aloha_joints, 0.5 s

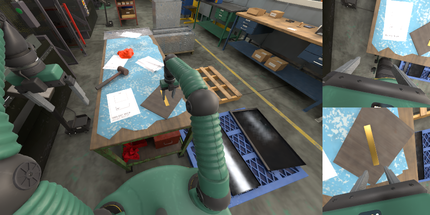R joints 0 38 -1 64 1 78 -1, 594 -201 772, 1 0 -100, 0 -100 0, 55. L joints 6 14 -3 56 1 110 -8, 446 250 1008, 0 0 -100, 0 -100 0, 110. Torso joints 573. Base. Head -15 52. Camera 107 -19 1318, 59 -16 -79, -26 -97 0
[0.104, 0.237, -0.047, 0.984, 0.012, 1.921, -0.146, 1.00, -0.002, 0.657, -0.018, 1.114, 0.011, 1.360, -0.016, 0.50, 0.573, 0.000, 0.000, 0.000, -0.262, 0.906]

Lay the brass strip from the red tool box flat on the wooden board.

[0.104, 0.240, -0.047, 0.982, 0.012, 1.920, -0.145, 1.00, -0.004, 0.494, -0.018, 1.265, 0.009, 1.380, -0.015, 0.50, 0.573, 0.000, 0.000, 0.000, -0.262, 0.906]
